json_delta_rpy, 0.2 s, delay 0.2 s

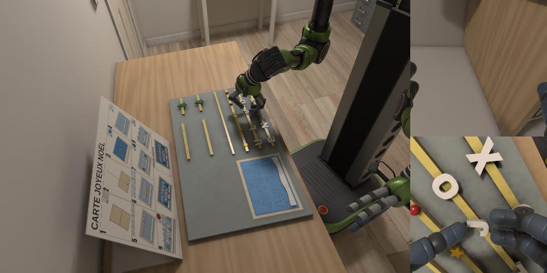R 428 -162 29, 1 -2 -100, -66 75 -2, 22, tips 0 -20 129, 12 19 131, -12 19 131. L 492 370 144, 94 -5 -34, -34 2 -94, 126, tips 0 75 145, 12 -74 147, -12 -74 147. Base. Camera 869 469 776, -25 -61 -76, -88 47 -9

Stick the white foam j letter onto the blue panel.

{"right": {"position": {"x": -0.1, "y": 0.2, "z": -0.4}}}
